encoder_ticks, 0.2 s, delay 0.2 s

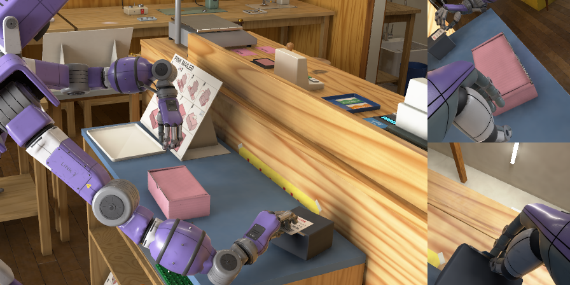R joints 63 29 17 23 131 -64 -123, 655 -425 878, 87 29 -40, 38 12 92, 0, tips 15 40 123, 21 53 124, 4 56 126, -13 74 122. L joints 92 30 -59 73 91 -87 -52, 544 106 927, -9 14 -99, 1 99 14, 29, tips 15 -25 124, 21 -69 125, 4 -69 125, -13 -70 121. Torso joints 432. Base. Camera -127 -1604 1670, 41 83 -37, 90 -43 3
2760,2380,2236,2307,3540,1319,647,0,15,40,123,21,53,124,4,56,126,-13,74,122,3092,2388,1375,2881,3080,1063,1462,29,15,-25,124,21,-69,125,4,-69,125,-13,-70,121,432,0,0,2048

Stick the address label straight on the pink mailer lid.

2729,2378,2239,2367,3540,1341,675,0,14,49,120,20,45,121,4,56,126,-13,74,122,3092,2389,1375,2883,3080,1063,1463,29,15,-25,124,21,-69,125,4,-69,125,-13,-69,121,432,0,0,2048
